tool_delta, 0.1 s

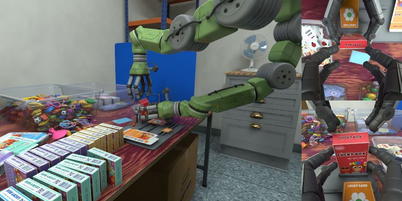R -25 212 802, -83 20 52, 53 0 85, 64, tips 18 -41 147, 18 39 146, -18 41 147, -18 -40 146. L -48 145 820, 0 100 0, -54 0 -84, 52, tips 19 34 147, 18 -34 147, -18 -34 147, -18 34 146. Base. Camera 269, 0 20 98, 100 -1 0

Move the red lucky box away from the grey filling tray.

R500500500500500500501t500500500i500500500m500500500r500499500 L500501498500500500499t500500500i500500500m500500500r500500500 B500500500
